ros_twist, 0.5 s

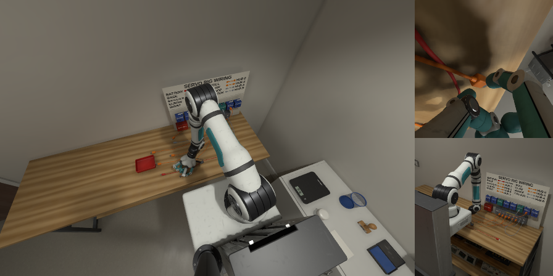R 388 213 26, -32 58 -75, -36 66 66, 38, tips 0 28 100, 17 -6 147, 16 22 108, -15 20 107, -17 -6 146. Camera 11 164 949, 53 -19 -83, -33 -95 0

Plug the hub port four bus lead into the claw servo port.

twist: {linear: {x: -0.001, y: 0.002, z: -0.015}, angular: {x: 0.00, y: 0.00, z: 0.00}}
gripper: {position: 0.038}
thumb: {thumb_x: 0.000, thumb_y: 0.000, thumb_z: 0.000}
index: {index_x: -0.001, index_y: 0.002, index_z: -0.003}
middle: {middle_x: 0.000, middle_y: 0.000, middle_z: 0.000}
ring: {ring_x: 0.000, ring_y: 0.000, ring_z: 0.000}
little: {little_x: 0.000, little_y: 0.000, little_z: 0.000}
